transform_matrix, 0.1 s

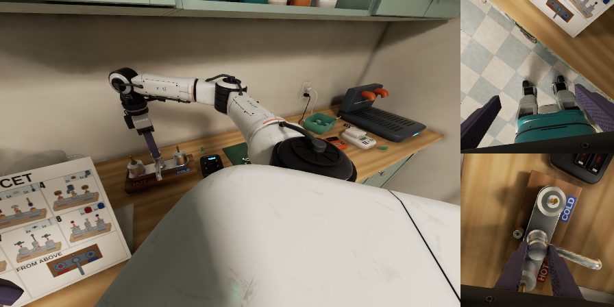R 528 -432 132, 0 -1 -100, -77 63 0, 35. L 304 29 324, 0 0 -100, 0 -100 0, 128. Base. Head -71 39. Camera 97 -81 508, 25 -73 -63, -95 -32 0
right matrix: -0.634 -0.773 -0.002 0.528 -0.773 0.634 -0.009 -0.432 0.008 -0.004 -1.000 0.132; gripper: 0.035
left matrix: 1.000 0.002 0.000 0.304 0.002 -1.000 -0.001 0.029 0.000 0.001 -1.000 0.324; gripper: 0.128
base: 0.000 0.000 0.000
head: -1.246 0.688

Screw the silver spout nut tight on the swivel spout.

right matrix: -0.704 -0.710 -0.003 0.527 -0.710 0.704 -0.009 -0.432 0.008 -0.004 -1.000 0.131; gripper: 0.000
left matrix: 1.000 0.002 0.001 0.304 0.002 -1.000 -0.002 0.029 0.001 0.002 -1.000 0.324
